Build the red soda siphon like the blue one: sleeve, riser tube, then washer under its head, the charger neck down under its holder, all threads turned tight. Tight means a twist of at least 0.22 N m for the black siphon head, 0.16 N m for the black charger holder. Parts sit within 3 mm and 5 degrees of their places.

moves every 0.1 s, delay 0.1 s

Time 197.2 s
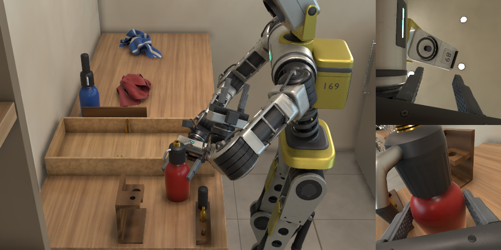C532 R494747573452536420414500551079e547723684 L536671582516410539402480496050e534683499

L462517475510527453500e522517492
L464525473514527454500e525514490
L467532472518526455500e523509490
L472540470522524456500e524506489
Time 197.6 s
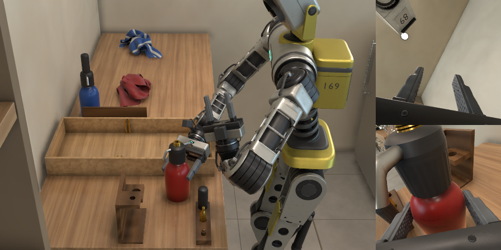C532 R494747573452536420414500551079e547723684 L520679570465411528418544537050e544689494

L476547469525522456500e524501488
L483553467528518456500e525499489
L489559467530515457500e523495489
L497564467533511459500e518494492
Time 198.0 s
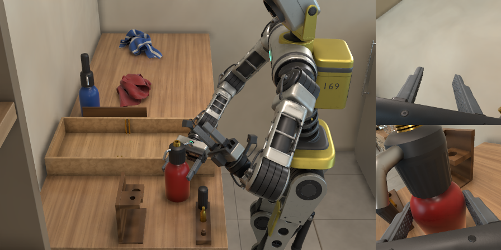C532 R494747573452536420414500551079e547723684 L511701557421442517472560575050e554688489

L504567468534506460500
L511568473533501463500
L516565478530498468500
L516556485524497476500
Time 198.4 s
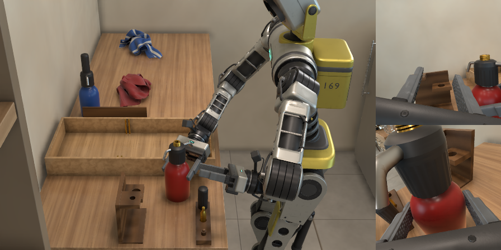C532 R494747573452536420414500551079e547723684 L513729544401488506504522597050e559688488

L513544490517496483500
L508529495509497490500e496509504
L504517498504498495500
hold
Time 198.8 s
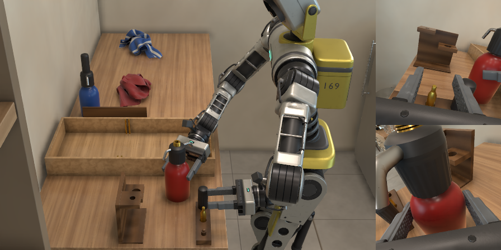C532 R494747573452536420414500551079e547723684 L518746540400510502502501600050e559691489

L500501500500500500500
hold
hold
L498503500500500500486
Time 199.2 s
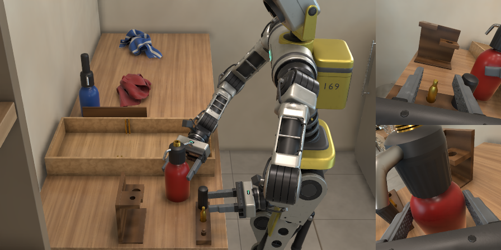C532 R494747573452536420414500551079e547723684 L518747540401510501501500600050e559692489

L497507500
L495512500
L493516500
L492519500
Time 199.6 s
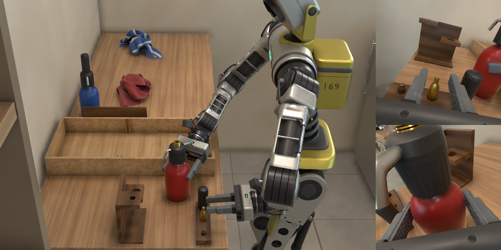C532 R494747573452536420414500551079e547723684 L516752540401510501501500600036e557694491

L492520500
L494517500
L496512501
L498507501
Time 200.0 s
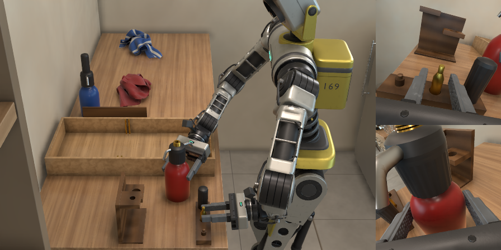C532 R494747573452536420414500551079e547723684 L513759540401510502502500600036e556699494

L499504500
L500502499
L500501500500500500477
L500500500
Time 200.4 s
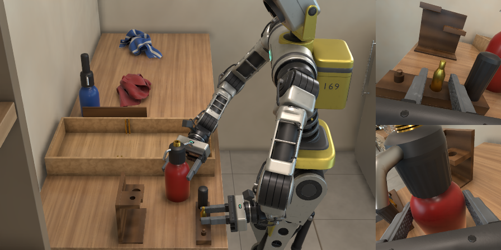C532 R494747573452536420414500551079e547723684 L513761540401510502502500600036e556700494

hold
hold
hold
hold
hold
